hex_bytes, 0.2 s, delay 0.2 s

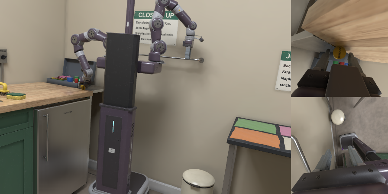R 314 -3 1772, 0 100 0, -32 0 -95, 54. L -526 332 2066, -35 64 69, -89 0 -45, 59. Base. Camera 1270, 2 18 98, 100 -9 0

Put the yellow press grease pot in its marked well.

8008008008008008006E08267FF8288008008005F5800800800
